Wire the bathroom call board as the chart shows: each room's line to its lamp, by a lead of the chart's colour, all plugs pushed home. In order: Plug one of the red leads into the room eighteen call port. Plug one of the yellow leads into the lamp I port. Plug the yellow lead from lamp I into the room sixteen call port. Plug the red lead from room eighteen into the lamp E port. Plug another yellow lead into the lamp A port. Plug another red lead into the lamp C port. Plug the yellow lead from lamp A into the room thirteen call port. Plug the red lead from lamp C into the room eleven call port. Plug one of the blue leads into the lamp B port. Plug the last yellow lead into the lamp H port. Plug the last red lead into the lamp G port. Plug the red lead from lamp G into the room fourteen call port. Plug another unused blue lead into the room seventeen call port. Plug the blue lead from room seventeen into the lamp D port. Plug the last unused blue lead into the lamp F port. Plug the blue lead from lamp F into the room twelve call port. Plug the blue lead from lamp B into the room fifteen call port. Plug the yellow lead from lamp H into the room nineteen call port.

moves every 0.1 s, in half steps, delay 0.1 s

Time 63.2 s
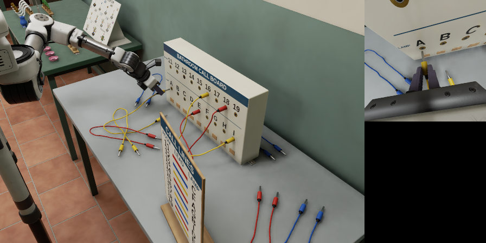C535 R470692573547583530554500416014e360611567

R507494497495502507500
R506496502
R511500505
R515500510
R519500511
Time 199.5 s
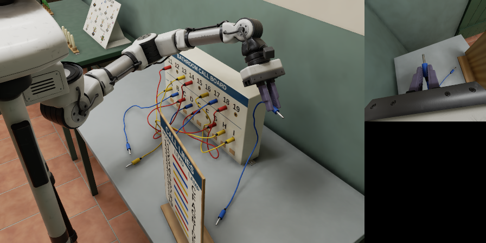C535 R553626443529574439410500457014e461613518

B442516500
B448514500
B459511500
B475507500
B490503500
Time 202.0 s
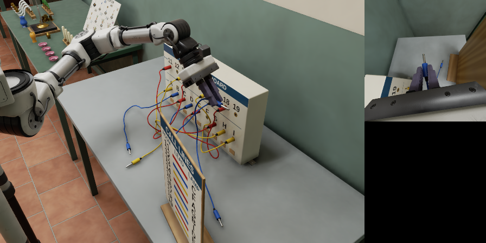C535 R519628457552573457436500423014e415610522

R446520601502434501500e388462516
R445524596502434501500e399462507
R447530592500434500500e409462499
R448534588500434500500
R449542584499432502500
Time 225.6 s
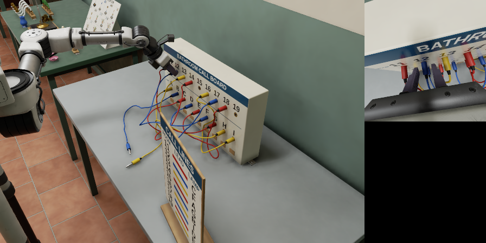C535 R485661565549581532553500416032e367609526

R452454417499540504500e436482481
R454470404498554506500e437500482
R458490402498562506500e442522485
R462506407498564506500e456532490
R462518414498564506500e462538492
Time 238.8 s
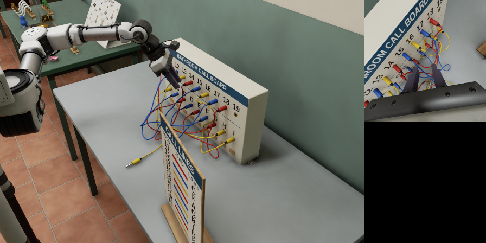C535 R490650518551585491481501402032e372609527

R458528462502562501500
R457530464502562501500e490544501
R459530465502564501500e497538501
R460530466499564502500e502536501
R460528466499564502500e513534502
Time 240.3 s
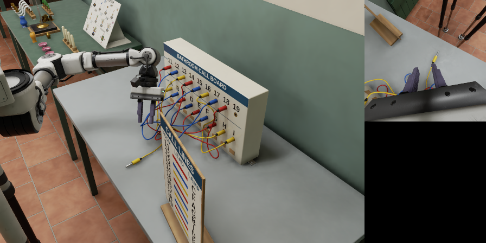C535 R459676492485586451405502532032e379633527

R462546474501562503500e531472504
R465560477501560503500e534472503
R470584480499554502500e532502500
R478598485499542502500e528526497
R489596491499526502500
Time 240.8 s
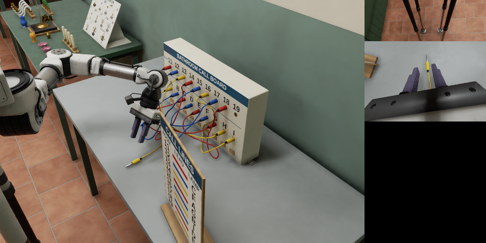C535 R451693486462585463431501573032e386632528

R498582499500512500500
R502562501501504498500
R502542501
R500520500
R500506500500500500500
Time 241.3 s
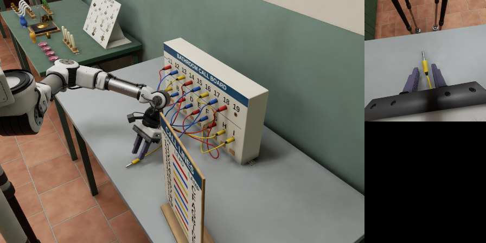C535 R451707486460585466435501576032e388639527

hold
hold
R498502499501500503500
R495504497
R493506493498502503500
R493506493498502503500
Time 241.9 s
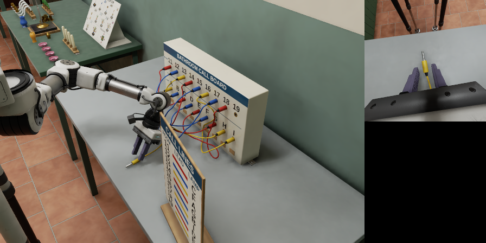C535 R450708485459585466436500577032e389640527

R495514497e506502499
R498520499e506502499
R500520500
R500516500
R500510500
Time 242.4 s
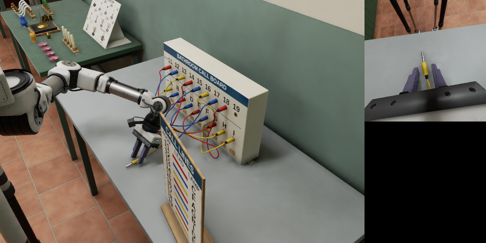C535 R449712485457584465436500577032e389641526

R500506500
hold
R500502500500500500468
hold
hold
hold
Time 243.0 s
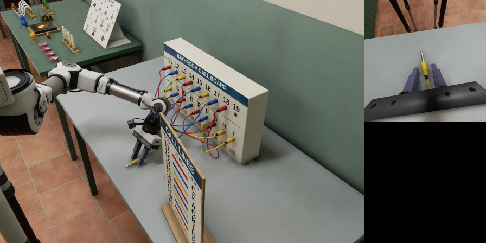C535 R449713485457584465436500577030e389641526

hold
hold
hold
hold
hold
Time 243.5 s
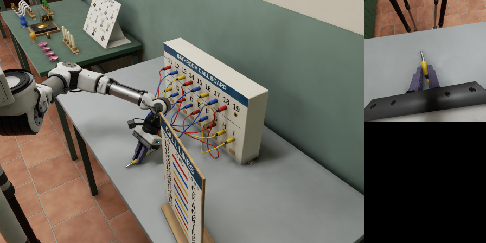C535 R449713484458584465436500577014e389641526

hold
R503476499500498500500
R506450499500496500500
R512424496501490498500
R518414495500484500500e497456508
R526410491500476500500
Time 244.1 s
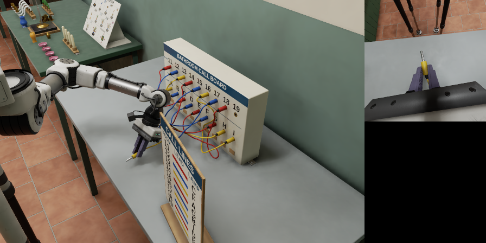C535 R451700484460584463431500573014e388636527

R532412488500468500500
R539416485500458500500
R546420485500448500500e491468503
R552428484501442498500e489468502
R554436484501438498500e492470502
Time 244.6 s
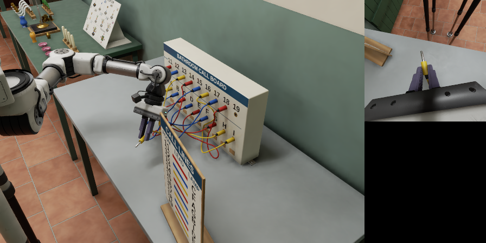C535 R460681481474584453411499546014e388629528

R556446482498436499500e487476501
R557454483498434499500e487474501
R558458486501434498500
R554466488501434498500
R554466491499436497500
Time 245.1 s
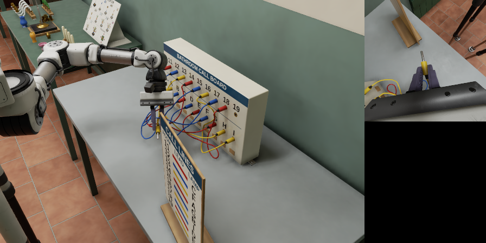C535 R475668477504585447400500492014e385622528

R554472491498436499500e491466499
R552476491498438499500e494456498
R546480492500442500500e498452496
R535486495501452498500
R527490496501466498500
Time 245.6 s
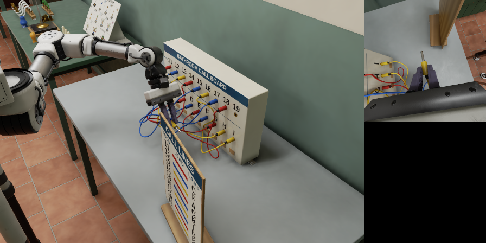C535 R488662475532584457420500440014e383611528

R516494498498482499500
R506498499498492499500
hold
hold
hold
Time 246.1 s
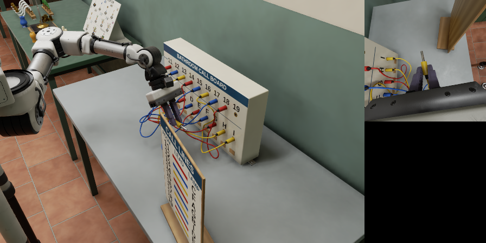C535 R490661475537584460426500433014e383609527

R500500500
hold
R503500499500498500500
R513496499500484500500
R526492498502466501500e512456493
R538490497502450501500e521430487
R544490496501440498500e528418480
R544492499501436498500e534438482
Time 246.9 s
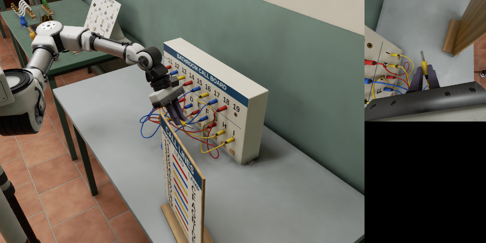C535 R496660475545584471445500416014e387598525

R543490497501436498500e544480491
R543492500498436499500e555500494
R545496501498434499500e564496490
R547498505501434498500e575506488
R548500504501434498500e586508483
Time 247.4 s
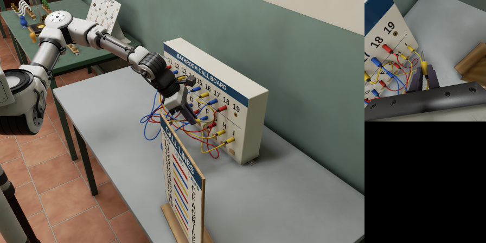C535 R505658475554584495492500400014e398595523

R555506508500436500500e592502475
R560510514500438500500e596494465
R566516520500446500500e588502465
R565518525500458500500e576510469
R556518524500476500500e553516478
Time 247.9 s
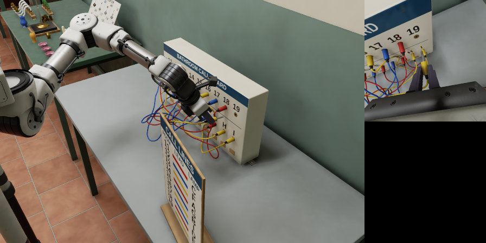C535 R521661478548584525546501411014e424596515

R541516518500488500500e532516488
R521510512e516510494
hold
R500500500
hold
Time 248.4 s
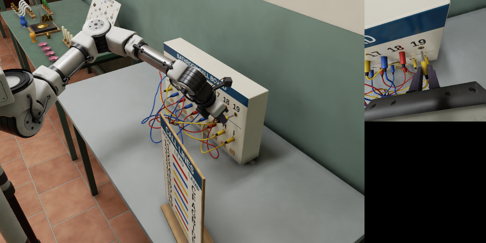C535 R528663481545584529553501415014e428598513

hold
R505500503497500501500
R510502507496498502500
R516502508
R518500510
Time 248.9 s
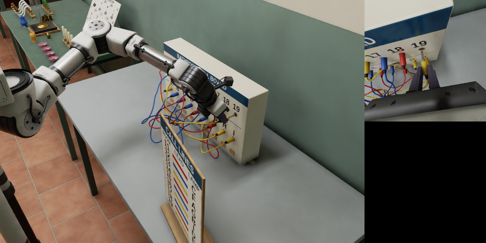C535 R530664483544585528554500416014e429599513

R519498511
R522500515
R519502511
R517502511
R517502511
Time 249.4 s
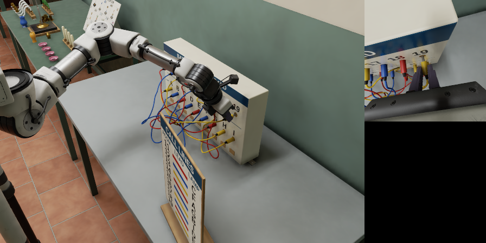C535 R534664485544585528554500416014e431601512

R517502511e505500496
R521502512e505500496
R524502514499500497500e508502496
R526502515
R520500513
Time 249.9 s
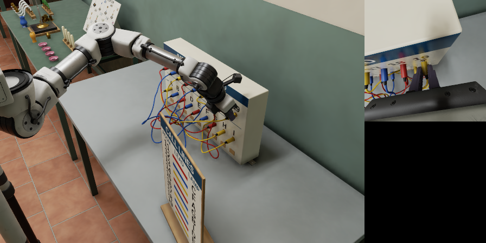C535 R537664487544586528554500416014e432601511

R517500511
hold
R512500508
R507500504
hold
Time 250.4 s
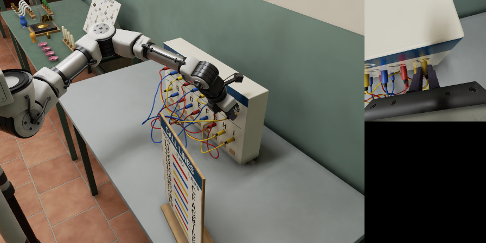C535 R537664487543586527554500416014e432601511

hold
R500500500500500500500
hold
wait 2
R502500501500500500518
hold
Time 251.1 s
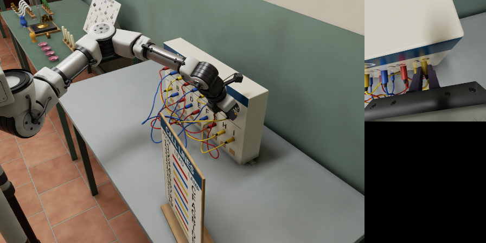C535 R537664487543586527554500416014e432601512

hold
hold
hold
R498502499
R498500499
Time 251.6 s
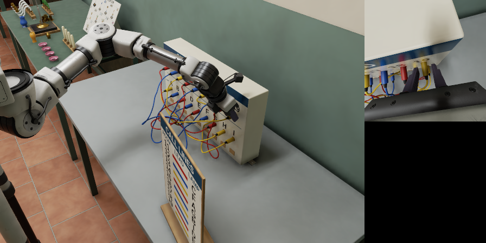C535 R537664487543586527554500416032e432601512

R492488494501500498500
R479468488
R457446481502500497500
R437430475
R422422476e445474521
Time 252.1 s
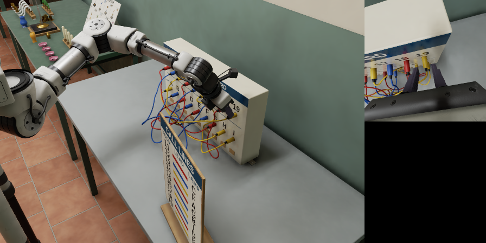C535 R529654483545585528554500416032e426596513

R412420480500500500500e438478524
R416432489e442496526
R425442497e446502524
R440460503e456508519
R455470506
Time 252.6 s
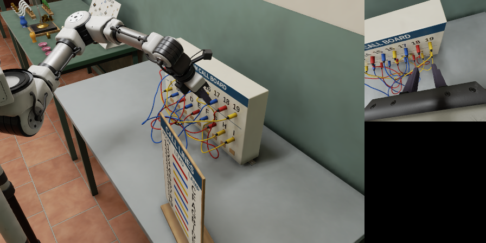C535 R510638481546584528553499415032e412594519

R475484505
hold
hold
R500502500
hold
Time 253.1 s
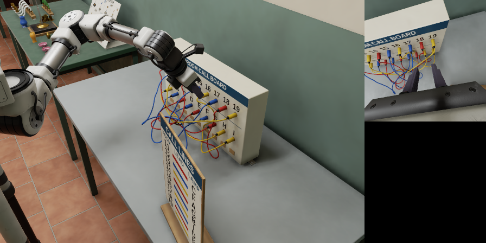C535 R507636481545585528554500416032e410594520

hold
hold
hold
hold
hold
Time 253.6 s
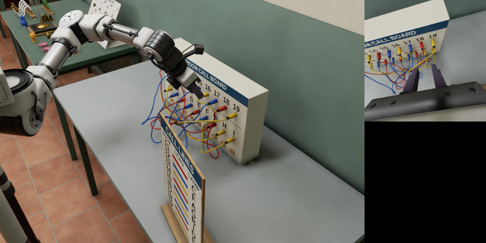C535 R507636481545585528554500416032e410594520

hold
hold
hold
hold
hold
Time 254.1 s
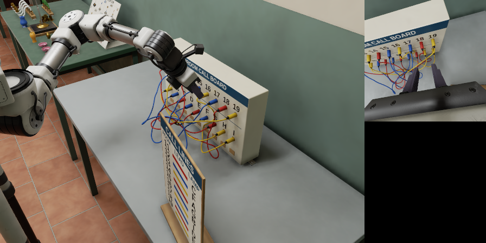C535 R507636481545585528554500416032e410594520

done
